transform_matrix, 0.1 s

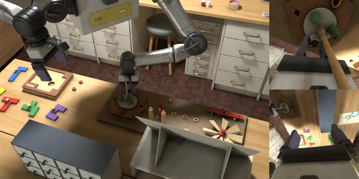R 389 -343 525, 18 12 -98, 66 -75 3, 94. L 227 -4 91, 15 -8 -99, -50 -86 0, 36. Base. Camera 1169 -419 1149, -63 30 -72, 47 88 -5
right matrix: 0.726 0.665 0.179 0.389 0.655 -0.747 0.118 -0.343 0.212 0.032 -0.977 0.525; gripper: 0.094
left matrix: 0.850 -0.504 0.149 0.227 -0.497 -0.863 -0.085 -0.004 0.171 -0.002 -0.985 0.091; gripper: 0.036
base: 0.000 0.000 0.000

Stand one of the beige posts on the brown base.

left matrix: 0.842 -0.520 0.147 0.228 -0.512 -0.854 -0.088 0.000 0.172 -0.002 -0.985 0.116
